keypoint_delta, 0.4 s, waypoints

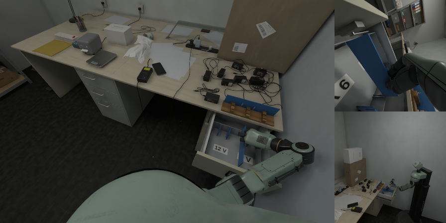R 445 732 377, 8 83 55, -92 -15 37, 0, tips 20 46 148, 31 63 150, 8 65 150, -13 52 67. Base. Head -18 52. Camera 858, 0 79 62, 100 0 0

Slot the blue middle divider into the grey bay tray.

R499506498501499501501499501t503519493i497491496m499493497r500500500 B500500500
